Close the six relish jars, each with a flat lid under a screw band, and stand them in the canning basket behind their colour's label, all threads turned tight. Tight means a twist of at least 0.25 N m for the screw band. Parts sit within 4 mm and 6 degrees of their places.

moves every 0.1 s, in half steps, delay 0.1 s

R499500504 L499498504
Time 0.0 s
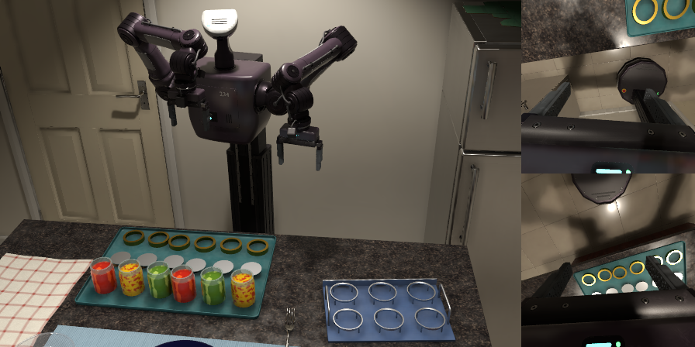C529 R437695674500600500592500461110e390629734 L523715636500600500408500539110e560639703

R499496504 L499494504
R499486504e503488496 L499486504e497488495
R499474504e501476496 L499474504e499474496
R499464504e501464496 L499464504e499464496
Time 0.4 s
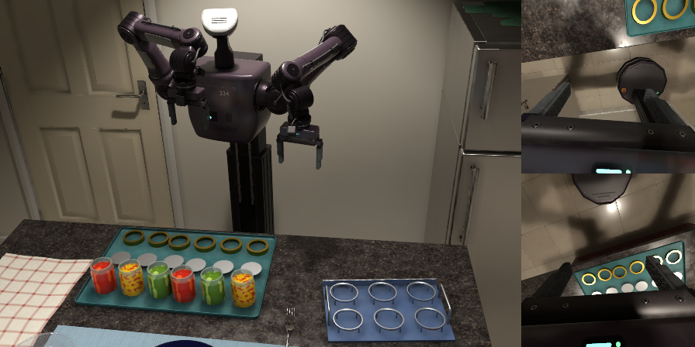C529 R437692674500600500592500461110e390626734 L523712636500600500408500539110e560636703

R497456504e504458499 L497454504e497458495
R497448504e508454502 L497446504e493452496
R499448504e508456500 L500448502e492454498
R499454504e505460497 L500454502e496458497
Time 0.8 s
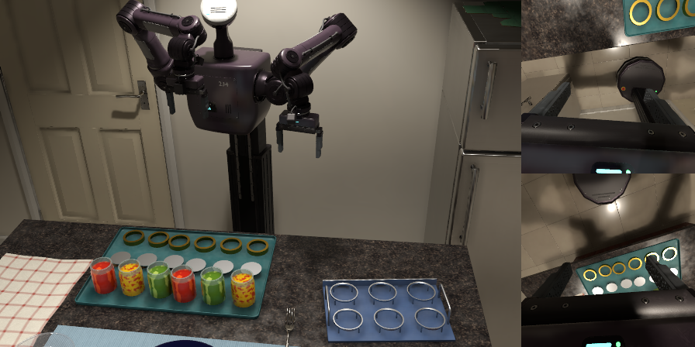C529 R437682674500600500592500461110e391616735 L523701636500600500408500539110e559626703

R499460504e503462496 L499458504e499460496
R498460502e503460496 L499458504e499460496
R497458504e502460498 L497458504e497458495
R499460504e501460496 L497460504e497460495
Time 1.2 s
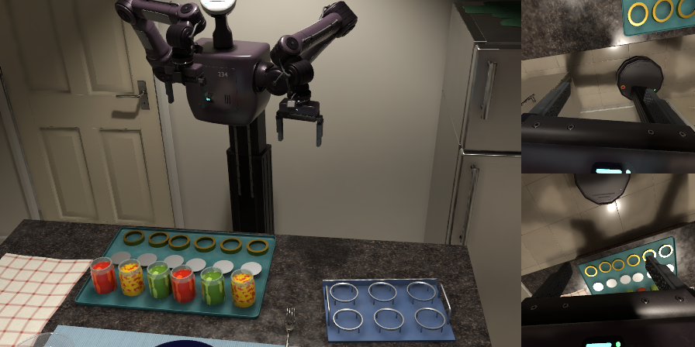C529 R437672673500600500592500461110e391607735 L523692636500600500408500539110e559617703

R499462504e501460496 L499460504e499460496
R499458504e503458496 L499456504e497458495
R499456504e503460496 L499456504e497458495
R499458504e503460496 L499456504e497458495
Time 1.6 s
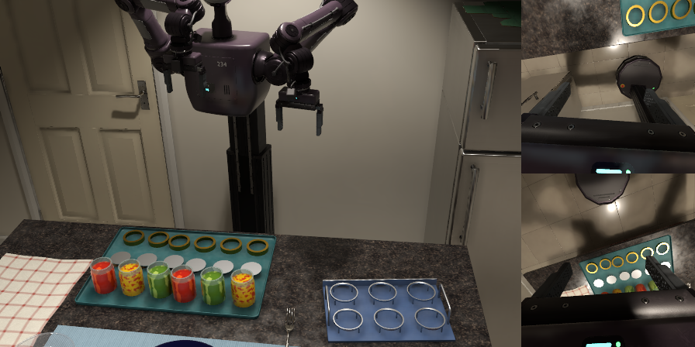C529 R437663674500600500592500461110e391598735 L523683636500600500408500539110e559608703

R497458504e504458499 L499456504e497458495
R497458504e502460498 L497458504e497458495
R499460504e503462496 L497460504e497458495
R499464504e499464494 L499464504e499462494
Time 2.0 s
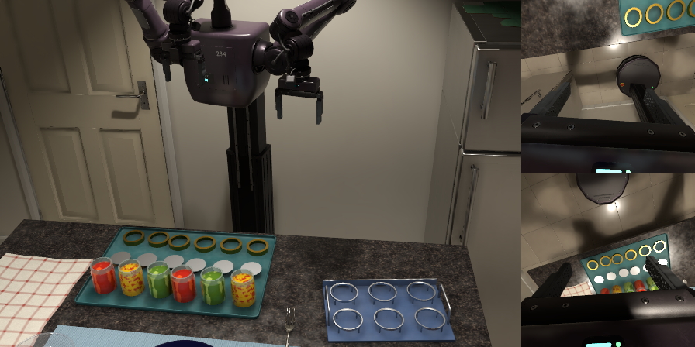C529 R437654673500600500592500461110e391589735 L523674636500600500408500539110e559599703

R499474504e496468491 L499472504e502468492
R497488504e497482493 L499486504e502482492
R497496504
hold
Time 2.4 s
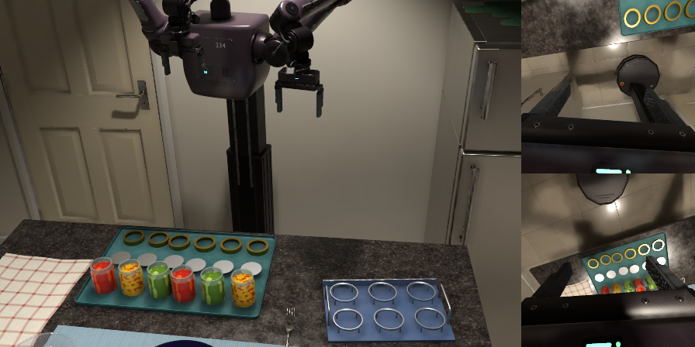C529 R437651673500600500592500461110e390585734 L523671636500600500408500539110e560595702

hold
hold
hold
B502500501
R499498504 B509500505
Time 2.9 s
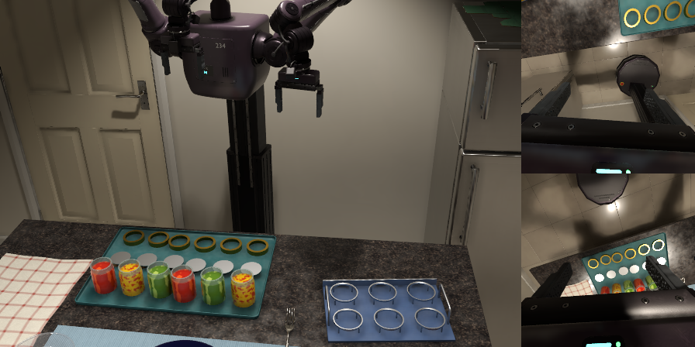C529 R437651673500600500592500461110e390585734 L523670636500600500408500539110e560595702

B518500511
B526499516
B533499519
B539500523
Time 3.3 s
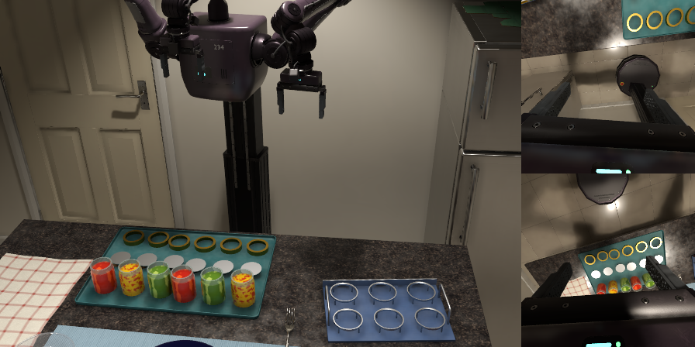C529 R437651663500600500594500465110e387585721 L525670629500600500406500535110e558595696

B543500526
B545500527
B547500528
B546500528
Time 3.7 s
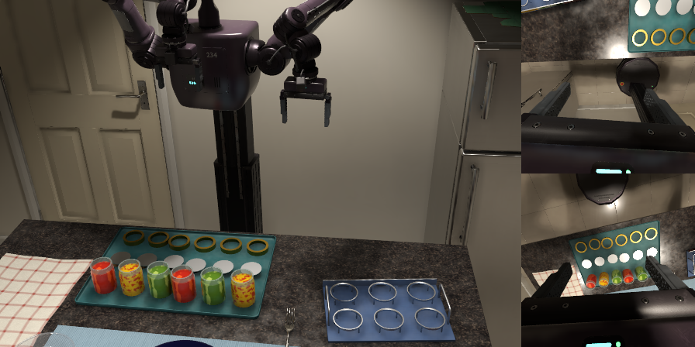C529 R438651641500600500596500473110e383585696 L528670615500600500404500527110e556595686

B544500527
B541500525
B536500521
B529500517
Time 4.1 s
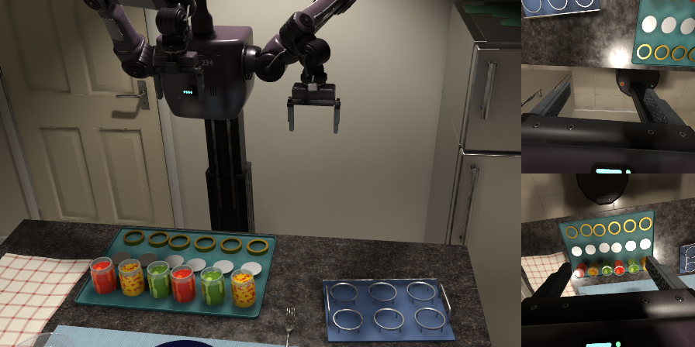C529 R440651624500600500598500480110e382585678 L532670605500600500402500520110e555595679

B521499513
B513499508
hold
hold
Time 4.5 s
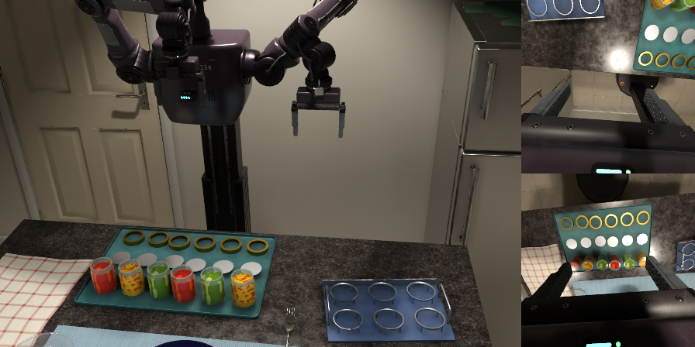C529 R441651616500600500599500483110e381585665 L534670599500600500401500517110e555595674

hold
hold
hold
hold
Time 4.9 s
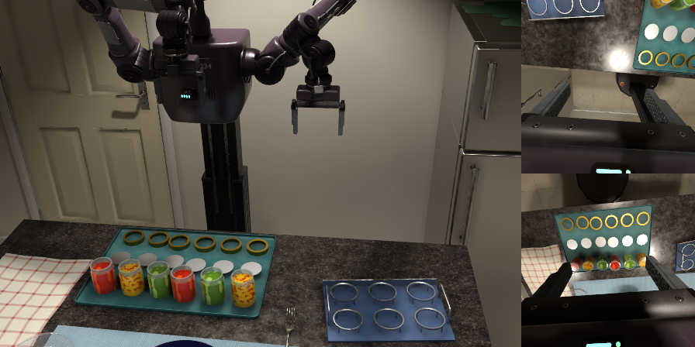C529 R441651617500600500599500483110e381585665 L534670601500600500401500517110e554595673

hold
hold
hold
hold
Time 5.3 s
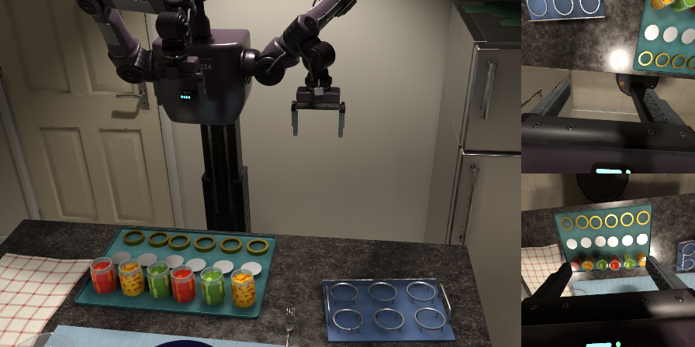C529 R441651616500600500599500483110e381585665 L534670600500600500401500517110e554595673

R494520501e491520472 L501522515e499498504
R490542490500498500500e481534451 L505552525e510508510
R486568487500488500500e474544448 L507582536500506500500e532530513
R485586485500478500500e474534464 L511604545500512500500e544546513
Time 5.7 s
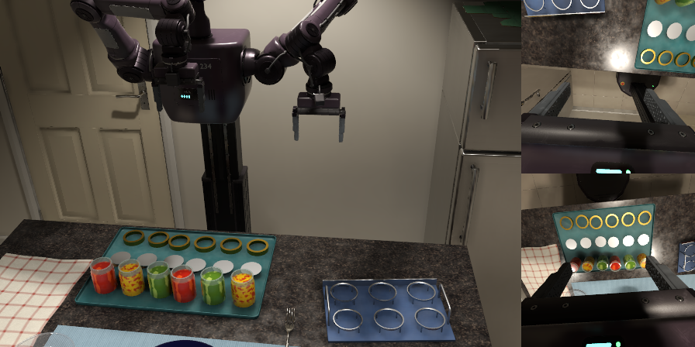C529 R440660615500600500599500487110e377591657 L535681605500600500402500519110e558598676

R484594487500470500500e485518485 L514612554500518500500e544550513
R486592489498464500465e489516485 L513612558498520500465e536546511
R484592491498460500500e491526474 L511612557498520500500e527538505
R482594488500460500500e494532468 L511612555500520500500
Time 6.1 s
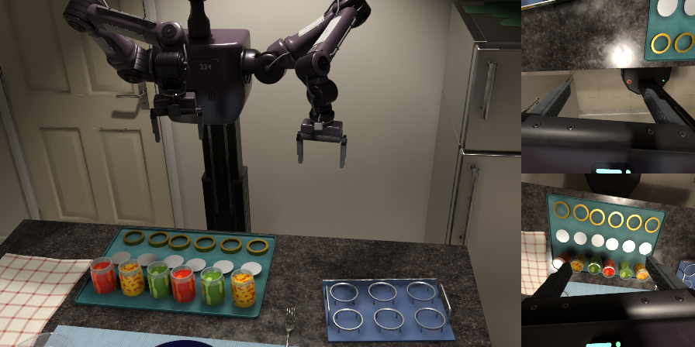C529 R437681611500600500599500513109e374596653 L538707616500600500405500532110e566608679

R481594484500462498500e498534467 L512612553500520498500
R481594482498462498500e502534468 L507612548500520498500
R483592484498462500500e506534469 L488608530500520500500
R484588487500464500500e510534469 L471598513500520500500
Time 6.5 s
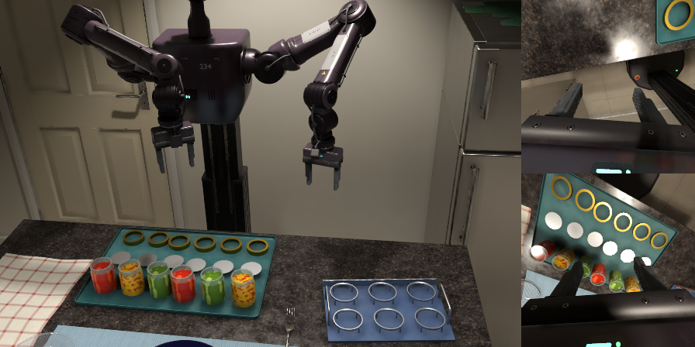C529 R433702607500600500591500542075e374603646 L539732625500600501412500547075e570616674

R488566489500474500500 L464564495498514500500
R491542494498482500500 L463528482498508500500
R492532498498486500500 L462510478500508500500
R492530500498486500500 L462508478500508500500
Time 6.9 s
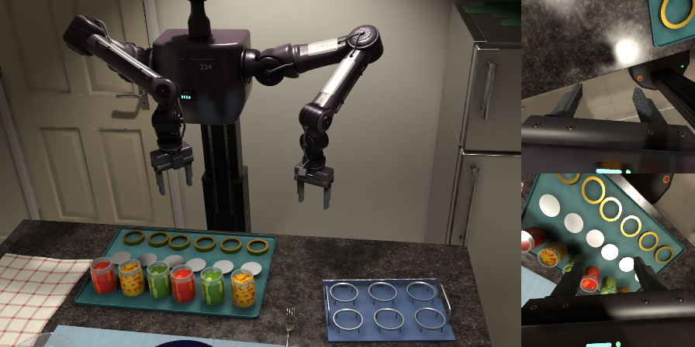C529 R432714605500600500583500556075e375608642 L531742621500600500416499555075e575634667

R492532498500488500500 L466508477498506500500
R495530497500488500500 L470508478500506500500e498648498
R495526495500490500500 L475508483500506500500e488606487
R495520497500490500500 L474508485500506498500e489548473
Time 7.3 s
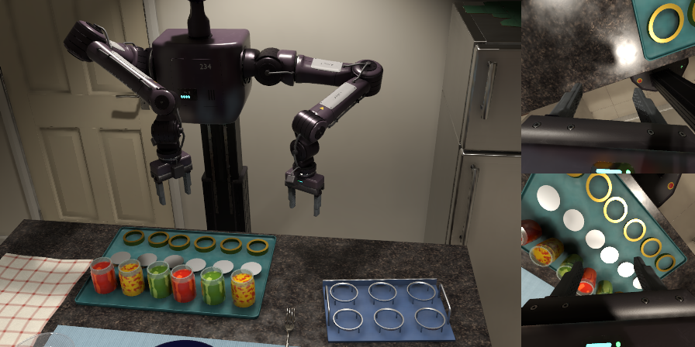C529 R430721603500600501577500564075e376611639 L524744616499600500419499558075e576659665

R494520501498490500500 L474506485498504498500e487520465
R494520501498492500500 L474504485498504500500e486518469
R494520499500492500500 L476506487500504500500e487516471
R494520499500492500500 L478506487500504500500e486510469
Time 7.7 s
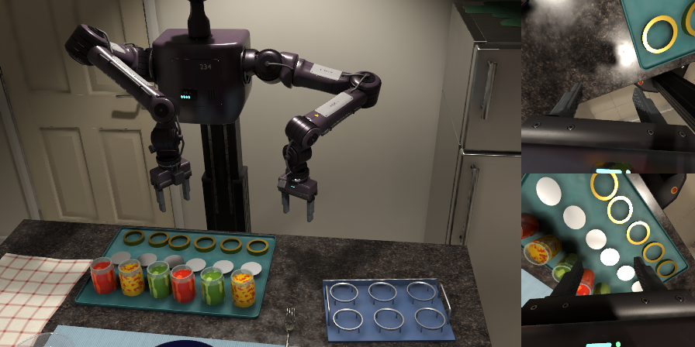C529 R429725603500600500572500569075e377613638 L519746612500600500421500561075e573663659

R496520499500492500500 L479506484500504500500e486510469
R496522499500490500500 L475508483500506500500e482514466
R491546494500480500500e500538482 L452518466500510500500e467526442
R486574487498468498500e490572469 L422532444500516500500e442536411
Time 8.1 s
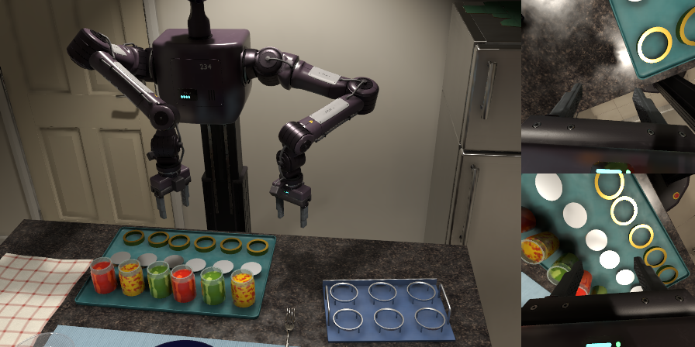C529 R429732602500600500565500576075e378618635 L512749607500600501424499565075e568666650

R481592482500464498500e486592469 L404540430500520500500e424528399
R479594482500462500500e489596473 L400540427498522500500e416510402
R482586486498462500500e500580482 L411536433498520500500e419494415
R489572492498462500500e504566489 L427530447498520500500e423484427
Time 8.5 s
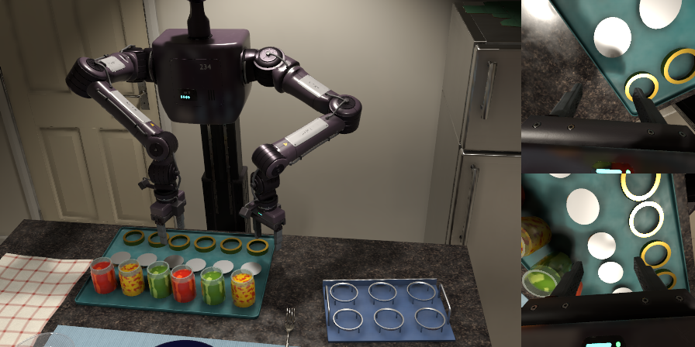C529 R425751598500600501544499590075e375633631 L494757592500600501434499575075e555670633

R495552497498470500500e506550491 L446522463498516500500e437484447
R496534501498480500500e503536496 L464512476498510502500e454492466
R496516499e500522498 L482506488
R498506502500498500500e502512498
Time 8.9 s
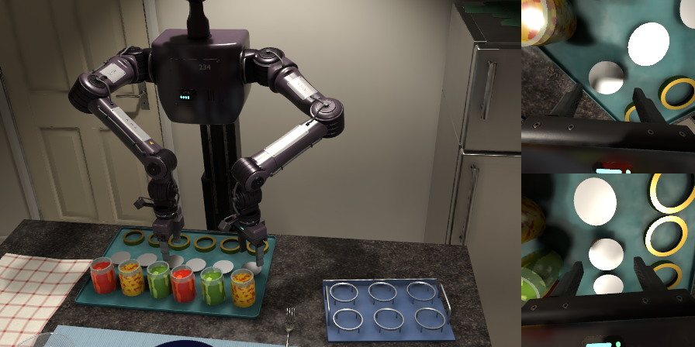C529 R424762596500600500525500597075e376645629 L483762584500600500442500582075e542667621

Re504506499 L498500502500500500500
L497498504
hold
hold
R497496504 L497498504
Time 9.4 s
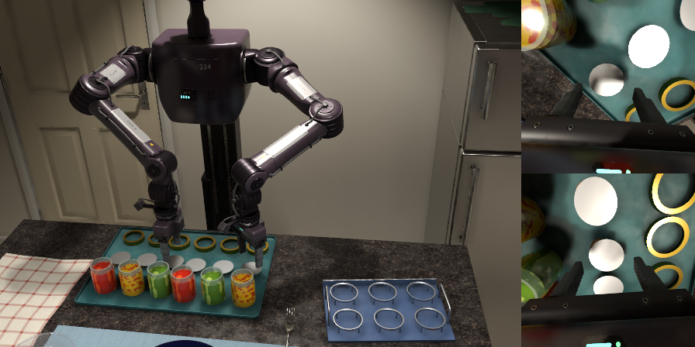C529 R424762596500600500525500597075e376645629 L483762584500600500442500582075e541667621

R497496505 L497496505
hold
R497498504
hold
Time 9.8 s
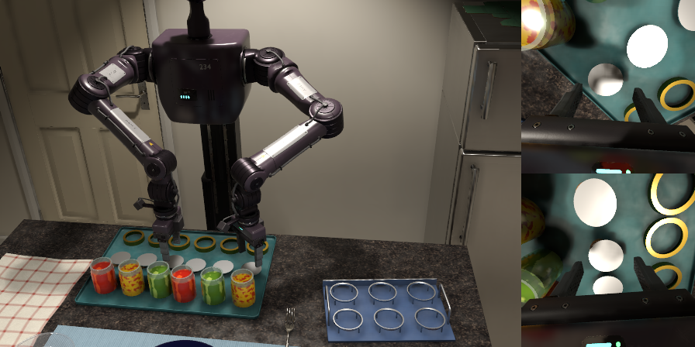C529 R424762596500600500525500597075e375645629 L483761584500600500442500582075e541667621

hold
R500516500 L498514500
R500532498498498500500 L499532496
R498536498e509538498 L500536498e487512495
R498530498e502540500 L500530498e488514498
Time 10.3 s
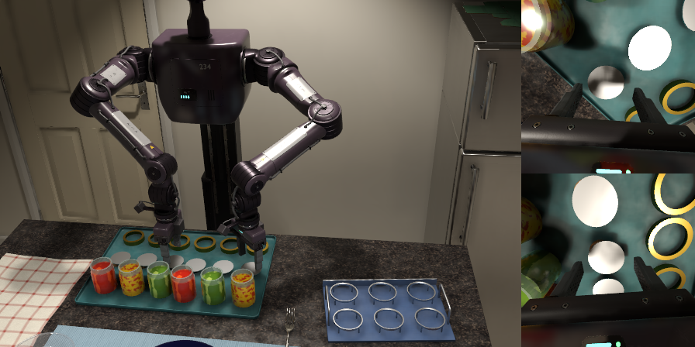C529 R424766596500600500524500597075e376649629 L483766583500600500442500582075e540669620

R498522502e504528499 L498522500
R498514502e506516499 L497514504
Re507512497 L499504504
R499500504
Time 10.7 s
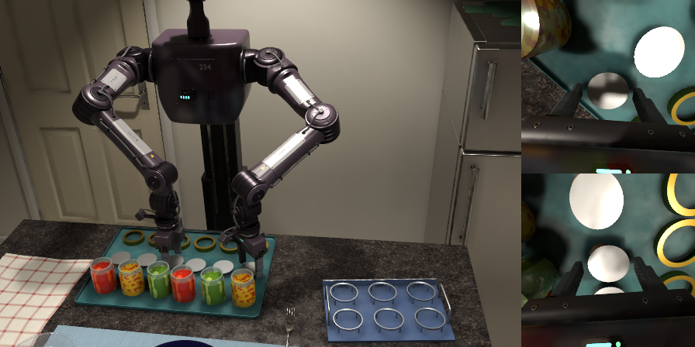C529 R424771595500600500524500597075e376653629 L483771583500600500442500582075e539671621

hold
R497498504500500500482 L498500502500500500482
R498498502 L498498502
hold
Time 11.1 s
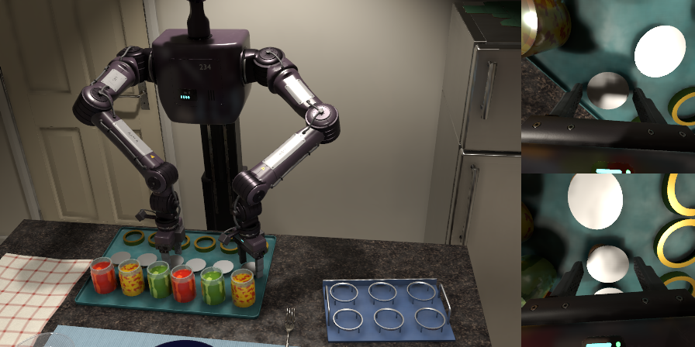C529 R424771595500600500524500597075e376653629 L483771583500600500442500582075e539671621

hold
hold
hold
hold
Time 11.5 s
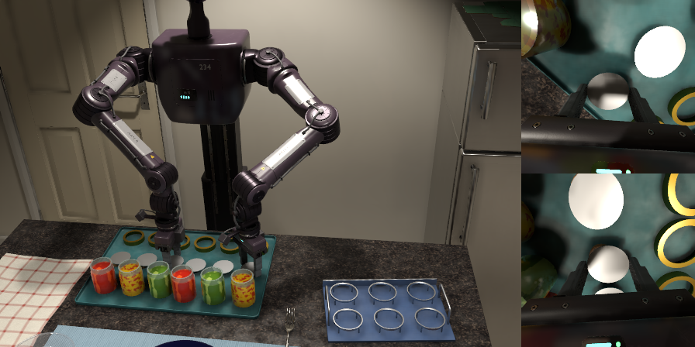C529 R424771595500600500524500597061e376653629 L483771583500600500442500582061e539671621

R497498504500500500494 L500498502498500500495
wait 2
L497498504
R500494502500498500500 L497494504
R498472500500486500500 L496474499
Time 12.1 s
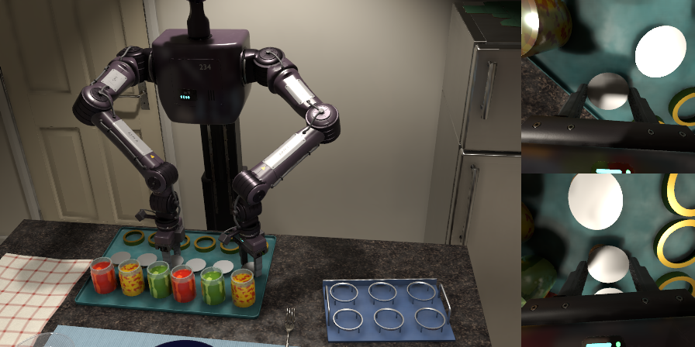C529 R424771595500600500524500597061e376653629 L483771583500600499442500582061e539671621

R497444495500470500500 L496448491
R496414481500452500500 L495420475
R491398462500436500500e499436504 L492404458502500498500e477440473
R485410434500430500500e516454501 L487410434e451418460
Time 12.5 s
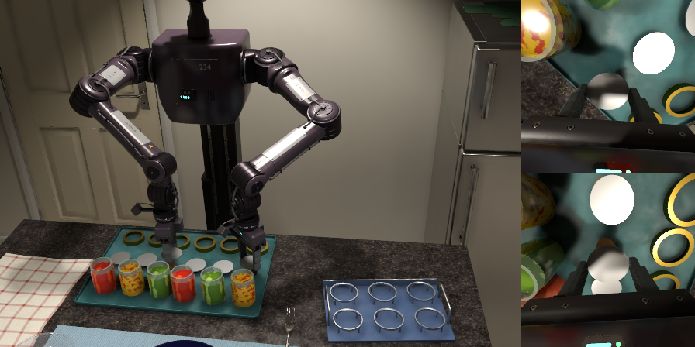C529 R424756592500600500496500600061e375641629 L482758578500600499442500582061e538663618

R481436411500432500500e534482494 L482426417e435418458
R482462405500442500500e545510491 L483452413e423440466
R486480418500454500500e551526488 L485474420e424462473
R491488443498474502500 L489486443e437482479
